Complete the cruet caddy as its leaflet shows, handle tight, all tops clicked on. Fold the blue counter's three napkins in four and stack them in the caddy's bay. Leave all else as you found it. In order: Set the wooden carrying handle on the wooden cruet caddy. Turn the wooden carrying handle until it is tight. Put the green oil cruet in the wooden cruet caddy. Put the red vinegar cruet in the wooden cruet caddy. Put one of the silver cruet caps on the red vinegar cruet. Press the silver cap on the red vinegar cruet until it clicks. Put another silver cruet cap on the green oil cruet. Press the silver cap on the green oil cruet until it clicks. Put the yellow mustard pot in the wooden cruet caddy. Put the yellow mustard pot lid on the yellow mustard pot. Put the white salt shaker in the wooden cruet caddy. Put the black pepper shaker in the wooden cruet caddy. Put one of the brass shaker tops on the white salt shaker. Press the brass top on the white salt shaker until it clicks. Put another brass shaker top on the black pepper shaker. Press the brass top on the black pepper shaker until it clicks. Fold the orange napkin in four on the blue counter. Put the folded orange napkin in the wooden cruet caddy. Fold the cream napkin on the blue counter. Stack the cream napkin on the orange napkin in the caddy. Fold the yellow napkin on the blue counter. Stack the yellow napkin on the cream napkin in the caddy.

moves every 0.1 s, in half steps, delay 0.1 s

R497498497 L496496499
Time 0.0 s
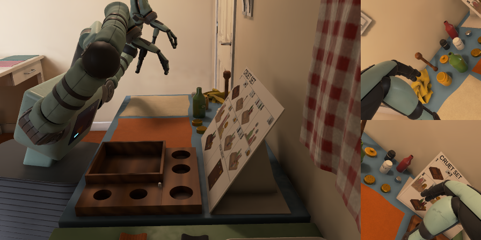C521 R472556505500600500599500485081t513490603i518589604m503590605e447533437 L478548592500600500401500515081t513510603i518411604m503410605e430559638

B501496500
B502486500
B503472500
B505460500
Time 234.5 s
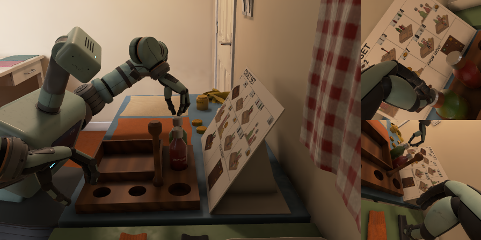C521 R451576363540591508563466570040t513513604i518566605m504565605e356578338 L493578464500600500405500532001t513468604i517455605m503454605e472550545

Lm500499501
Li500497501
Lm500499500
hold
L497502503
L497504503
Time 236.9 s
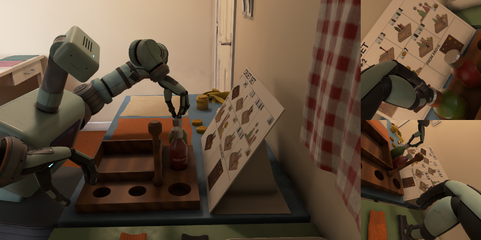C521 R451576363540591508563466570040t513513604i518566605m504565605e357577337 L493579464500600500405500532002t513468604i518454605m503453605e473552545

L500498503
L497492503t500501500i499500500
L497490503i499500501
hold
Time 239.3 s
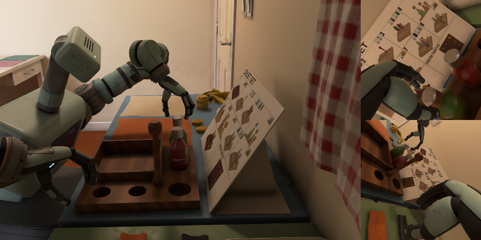C521 R451576363540591508563466570040t513513604i518566605m504565605e356577338 L493581463500600500405500532048t513491605i518430606m503431605e473552545

L501514501
L501512501
hold
hold
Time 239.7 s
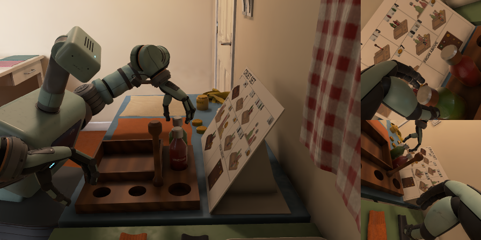C521 R451576363540591508563466570040t513513604i518566605m504565605e356577338 L494584463500600500405500532048t513491605i518430606m503431605e474553545

hold
Lt500494500i500504500m500505500
hold
Lt500494500i500504500m500505500
Lt500495500i500505500m500505500
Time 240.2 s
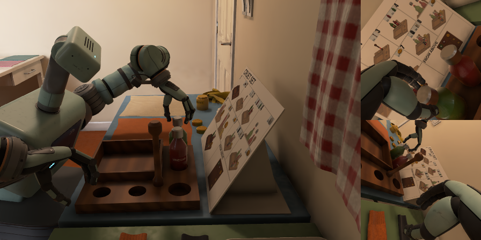C521 R451576363540591508563466570040t513513604i518566605m504565605e356577338 L494583463500600500405500532039t513486605i518434606m503435605e474553545

Lt500496500i500506500m500505500
Lt500496500i500506500m500505500
Lt500496500i500506500m500505500
Lt500495500i500506500m500505500
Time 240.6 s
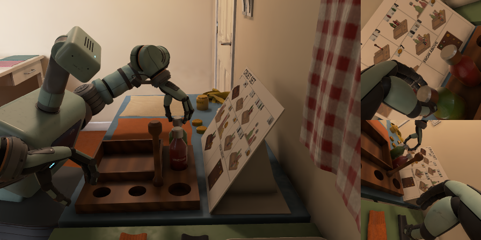C521 R451576363540591508563466570040t513513604i518566605m504565605e356577338 L494583463500600500405500532029t513482605i518440606m503441605e474553545

Lt500500499i500506500m500505500
Lt500497499i500503499m500501500
Lt500490498i500506498m500502499
Lt501482496i500509497m500503498
Lt501481495i500511497m500504498
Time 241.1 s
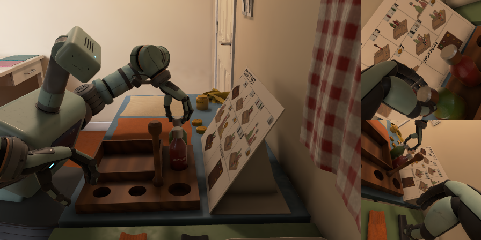C521 R451576363540591508563466570040t513513604i518566605m504565605e356577338 L494584463500600500405500532025t513480605i518443605m503443605e474553545

Lm500505498
Li499512497
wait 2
L497494503
L497490503
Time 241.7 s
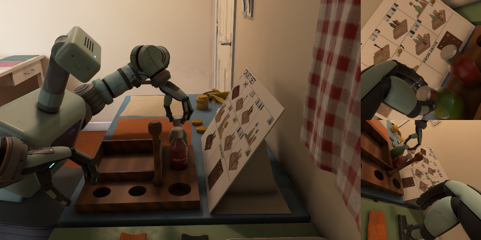C521 R451576363540591508563466570040t513513604i518566605m504565605e356577338 L494583463500600500405500532024t513479604i518443606m503443605e474553545

L499488501t501486497i499510497
L499488501t502484496i499511497
Li499512496
Lt502483495
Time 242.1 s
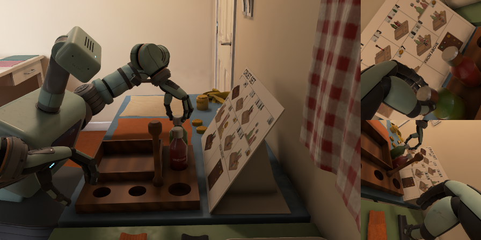C521 R451576363540591508563466570040t513513604i518566605m504565605e356577338 L494582463500600500405500532024t513480605i517443606m503443605e474552545

hold
L497494503
hold
L497496503
L497500503
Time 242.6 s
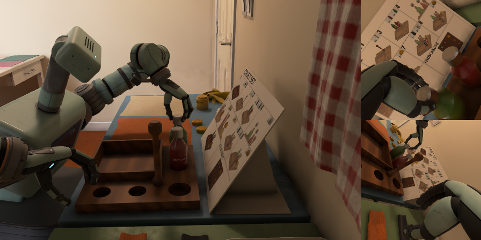C521 R451576363540591508563466570040t513513604i518566605m504565605e356577338 L494582463500600500405500532024t513480604i517443605m503443605e474552545

L499502501
L499502501
hold
hold
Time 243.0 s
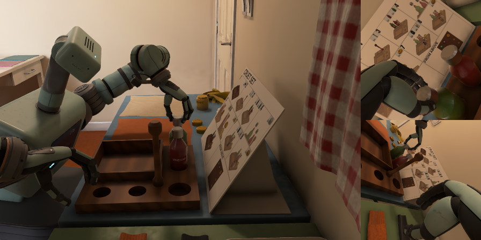C521 R451576363540591508563466570040t513513604i518566605m504565605e356577338 L494584463500600500405500532024t513480604i517443605m503443605e474553545

hold
L496498501t501491498i500506498m500503499
Lt499500500i500501500m500501500
L499496501t500501500i500499500m500499500
Lt500501500i500498500m500498500
